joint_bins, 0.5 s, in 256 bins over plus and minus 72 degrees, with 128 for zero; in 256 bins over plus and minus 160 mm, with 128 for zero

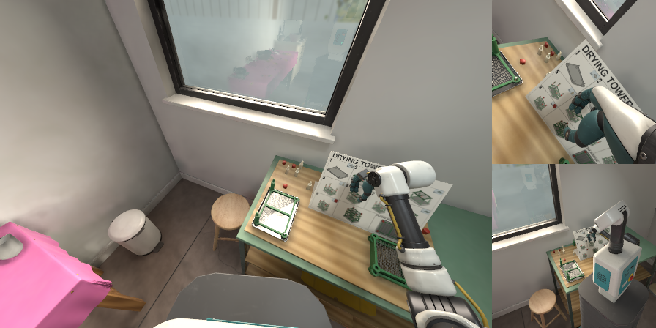R joints 13 39 106 36 -87 13, 466 -408 215, -14 1 -99, 99 -5 -14, 36, tips 15 21 124, 24 72 125, 6 72 126, -10 40 66, -21 39 59. Torso joints 458. Base. Head 4 46. Camera 71 1 762, 69 5 -72, 7 -100 0

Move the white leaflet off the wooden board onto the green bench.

171 116 90 107 108 123 97 128 128 128 128 128 128 128 128 128 128 128 128 128 128 128 128 128 128 128 128 128
